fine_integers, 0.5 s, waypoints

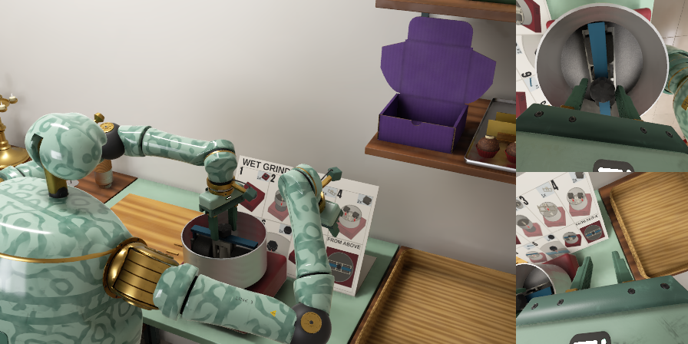R 529 -384 289, 57 -1 -82, -3 -100 0, 36. L 478 -118 212, 0 0 -100, -98 19 0, 50. Base. Camera -576 -970 1133, 71 50 -49, 57 -82 -2
52927,-38358,28894,29941,-439,9369,3599,47811,-11823,21217,20005,-24156,34,5006,0,0,0

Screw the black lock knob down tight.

52896,-38347,28922,29985,-325,9348,3599,47834,-11800,21204,29673,-10175,42,5005,6,-6,-1
